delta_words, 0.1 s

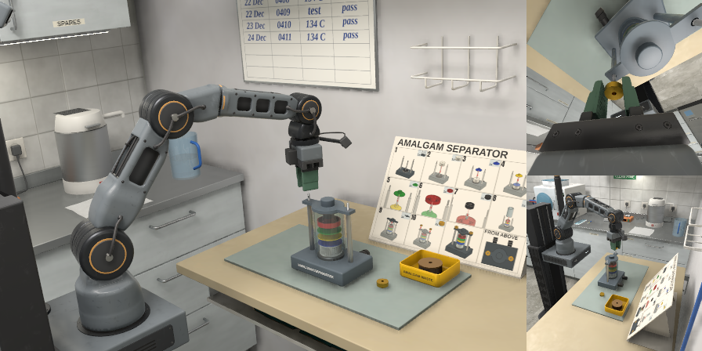R 71 463 1416, 0 100 0, 28 0 -96, 26. Base. Camera 690, -3 29 96, 100 9 0

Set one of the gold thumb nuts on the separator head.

R right 1 down 8 close 11 B500500500
